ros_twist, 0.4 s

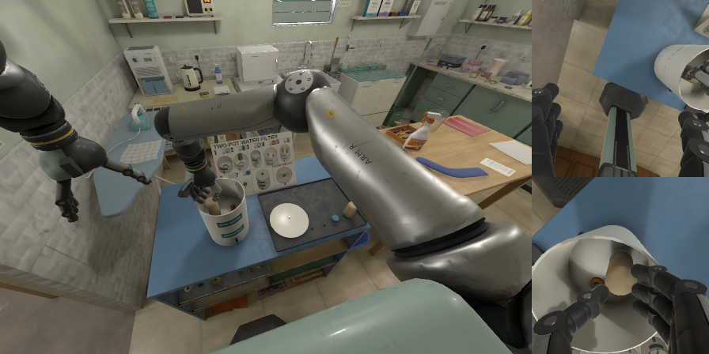R 562 69 1112, 0 -1 -100, 51 86 -1, 24, tips 0 -22 145, 23 20 147, 0 20 147, -23 20 147. L 484 262 1291, 0 1 -100, 35 -94 0, 126, tips 0 76 145, 23 -74 147, 0 -74 147, -23 -74 147. Base. Head -16 46. Camera 132 -19 1620, 67 -19 -72, -27 -96 0

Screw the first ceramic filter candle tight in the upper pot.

right_twist: {linear: {x: 0.003, y: -0.001, z: 0.000}, angular: {x: -0.01, y: 0.00, z: 2.06}}
right_gripper: {position: 0.025}
right_thumb: {thumb_x: 0.000, thumb_y: 0.000, thumb_z: 0.000}
right_index: {index_x: 0.000, index_y: 0.000, index_z: 0.000}
right_middle: {middle_x: 0.000, middle_y: 0.000, middle_z: 0.000}
right_ring: {ring_x: 0.000, ring_y: 0.000, ring_z: 0.000}
left_twist: {linear: {x: 0.001, y: -0.001, z: 0.000}, angular: {x: 0.00, y: 0.00, z: 0.00}}
left_gripper: {position: 0.126}
left_thumb: {thumb_x: 0.000, thumb_y: 0.000, thumb_z: 0.000}
left_index: {index_x: 0.000, index_y: 0.000, index_z: 0.000}
left_middle: {middle_x: 0.000, middle_y: 0.000, middle_z: 0.000}
left_ring: {ring_x: 0.000, ring_y: 0.000, ring_z: 0.000}
cmd_vel: {linear: {x: 0.000, y: 0.000}, angular: {z: 0.000}}
head: {pan: 0.00, tilt: 0.00}
